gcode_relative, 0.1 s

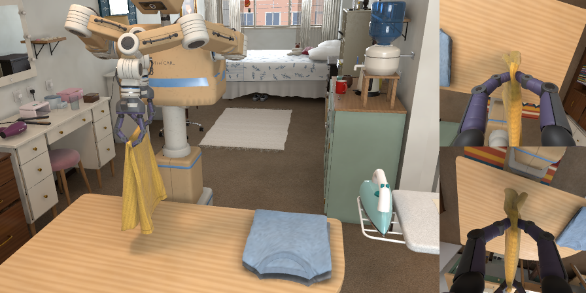R 262 -25 383, 1 -5 -100, -24 97 -5, 2, tips 0 -10 143, 0 9 144. L 465 27 384, 24 1 -97, 25 -97 6, 3, tips 0 11 144, 0 -9 144. Base. Camera 1523 600 831, -90 -24 -37, -24 97 -3

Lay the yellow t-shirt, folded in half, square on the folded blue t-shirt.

T1 G91 G1 X6.6 Y-3.1 Z2.8 A-0.5 B-0.1 C2.0 S0.0
T2 G91 G1 X4.7 Y3.2 Z2.5 A-1.0 B0.2 C1.6 S0.0
